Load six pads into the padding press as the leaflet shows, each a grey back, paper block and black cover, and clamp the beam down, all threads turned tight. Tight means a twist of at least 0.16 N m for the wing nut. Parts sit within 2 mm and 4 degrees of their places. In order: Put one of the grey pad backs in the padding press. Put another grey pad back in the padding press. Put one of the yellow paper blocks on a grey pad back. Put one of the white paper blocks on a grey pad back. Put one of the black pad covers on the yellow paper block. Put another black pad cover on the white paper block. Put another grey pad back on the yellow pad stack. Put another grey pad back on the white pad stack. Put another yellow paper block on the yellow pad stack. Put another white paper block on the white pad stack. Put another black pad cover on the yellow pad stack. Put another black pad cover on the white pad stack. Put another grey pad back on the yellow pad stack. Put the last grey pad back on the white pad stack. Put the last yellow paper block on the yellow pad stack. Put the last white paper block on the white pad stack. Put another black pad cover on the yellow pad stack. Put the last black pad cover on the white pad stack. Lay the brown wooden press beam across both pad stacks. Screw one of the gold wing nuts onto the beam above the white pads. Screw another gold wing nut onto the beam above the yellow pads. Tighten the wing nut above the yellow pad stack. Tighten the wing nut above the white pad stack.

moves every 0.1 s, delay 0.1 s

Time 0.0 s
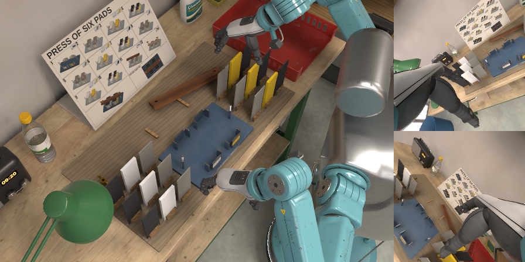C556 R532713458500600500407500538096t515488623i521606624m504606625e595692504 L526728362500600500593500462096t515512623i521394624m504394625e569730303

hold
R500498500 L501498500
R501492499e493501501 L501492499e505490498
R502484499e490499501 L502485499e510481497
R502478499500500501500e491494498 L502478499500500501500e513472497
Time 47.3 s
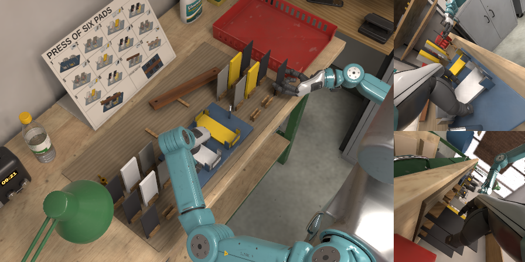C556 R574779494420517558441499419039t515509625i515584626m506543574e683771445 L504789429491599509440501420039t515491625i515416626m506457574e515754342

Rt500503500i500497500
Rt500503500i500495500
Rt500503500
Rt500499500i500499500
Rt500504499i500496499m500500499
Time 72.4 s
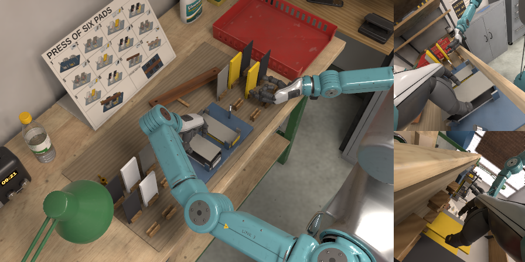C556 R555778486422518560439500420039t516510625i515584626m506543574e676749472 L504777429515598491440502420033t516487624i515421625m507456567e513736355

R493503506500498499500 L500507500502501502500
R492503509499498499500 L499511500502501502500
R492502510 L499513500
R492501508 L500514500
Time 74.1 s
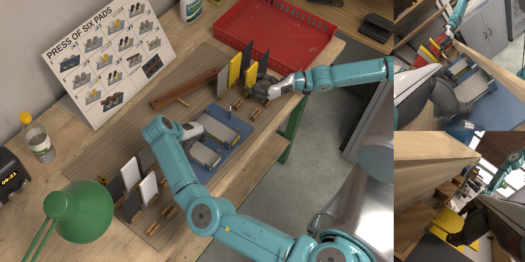C556 R549779490420519558441500419034t515512625i515580626m506543574e669744477 L504788429513599493439502421036t516488624i515419626m507456567e515741354

Rt500506499 Lt500501500m500500503
Rt500506499i500496499m500500497 Lm500500505
Rt500505500i501495500m500500497 Lm500500505
Rm500500497 Lm500500504
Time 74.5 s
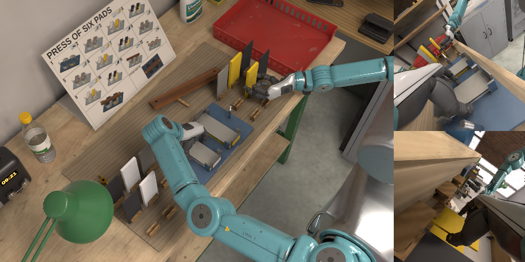C556 R549779490420519558441500419033t516513624i515580625m506543571e669744477 L504788429513599493439502421039t516490624i515416626m507456570e515741354

Rm500500497
Ri500495500
hold
R500496500t500508499i500491499m500501499 L500495500
R500487500t500511499i501489499m500501498 L500487500
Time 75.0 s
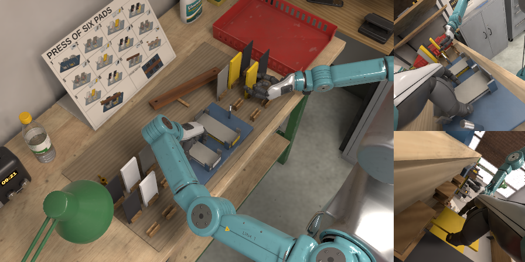C556 R549779490420519558441500419033t516513624i515580626m506544567e669744477 L504788429513599493439502421039t516490624i515416626m507456574e515741354

R499478499499500498500i501488499m500500497 L500474498501500501500
R497473496496500495500t500511499m500500497 L499460494502500503500
R495474493493500491500t500512499m500501498 L496456487504499506500e481490476
R493481489490500487500e491480510 L493461479507499511500
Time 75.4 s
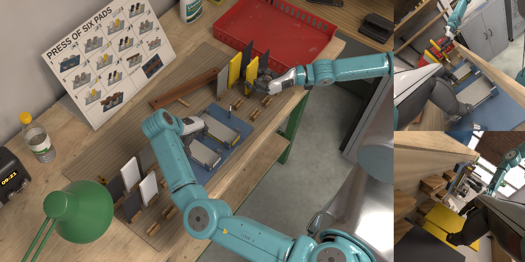C556 R549771490421523557441500419033t515513624i515579626m506544564e670740478 L504777429510599494439502421039t516490624i515416626m507456574e512738351

R492487488488501485500 L491473473510500514500
R492489487487500485500 L489485471511500514500
R492489489488500485500 L488494471512500514500
R492489489488501485500 L488498472512500514500
